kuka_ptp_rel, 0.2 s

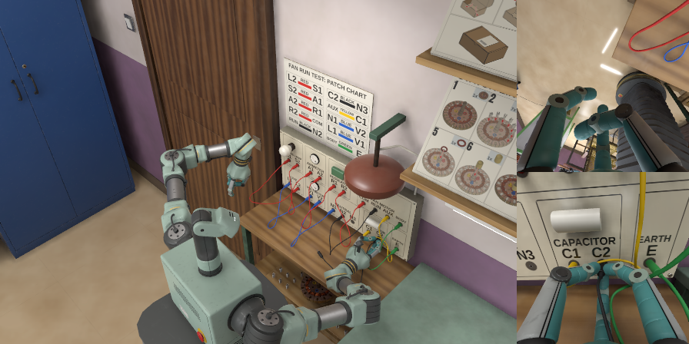R joints 70 11 -114 77 -5 -81 -91, 711 -9 89, 99 14 0, 12 -83 -55, 5, tips 0 -13 145, 7 5 145, -8 6 145. L joints 105 69 -103 91 -136 131 -59, 421 505 179, -21 14 -97, 81 -52 -25, 29, tips 0 -28 102, 17 -10 146, -17 -10 147. Torso joints 350. Base. Camera -364 -879 1551, 43 65 -63, 80 -59 -7

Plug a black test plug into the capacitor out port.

R: PTP_REL {A1 0.00, A2 0.02, A3 0.01, A4 0.05, A5 0.00, A6 -0.03, A7 -0.01}
R: GRIP(0.0)
R: SET_thumb({thumb_x 0.0, thumb_y -3.4, thumb_z 2.4})
R: SET_index({index_x 3.5, index_y 1.6, index_z 4.1})
R: SET_middle({middle_x -4.9, middle_y 3.0, middle_z 4.4})
L: PTP_REL {A1 0.02, A2 0.02, A3 0.00, A4 0.05, A5 -0.01, A6 0.02, A7 0.02}
L: GRIP(29.3)
